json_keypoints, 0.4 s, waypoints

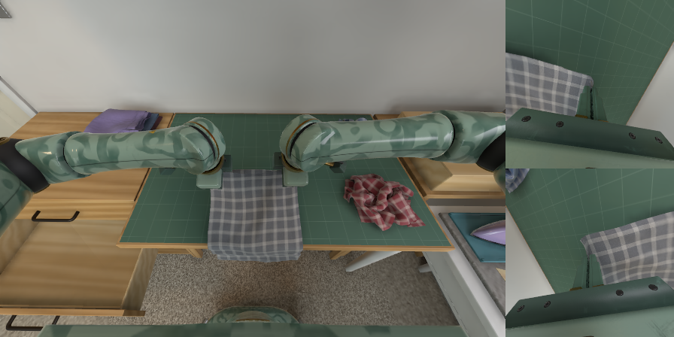R 472 -89 921, 44 0 -90, -90 0 -44, 2. L 468 92 917, 43 0 -90, 90 -1 43, 2. Base. Head 0 52. Camera 159 0 1323, 62 0 -78, 0 -100 0
{"right": {"points": [419.9, -89.8, 1029.3, 482.0, -89.5, 926.0, 462.2, -89.5, 916.5]}, "left": {"points": [416.4, 92.2, 1025.7, 477.9, 92.3, 922.1, 458.3, 92.4, 912.8]}, "base": [0.0, 0.0, 0.000], "head": [0.002, 0.901]}

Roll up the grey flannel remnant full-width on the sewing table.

{"right": {"points": [454.3, -90.1, 992.3, 526.2, -90.1, 895.7, 509.2, -90.1, 885.1]}, "left": {"points": [451.5, 92.4, 989.0, 522.8, 91.7, 892.0, 505.8, 91.9, 881.5]}, "base": [-0.1, 0.0, 0.000], "head": [0.002, 0.902]}
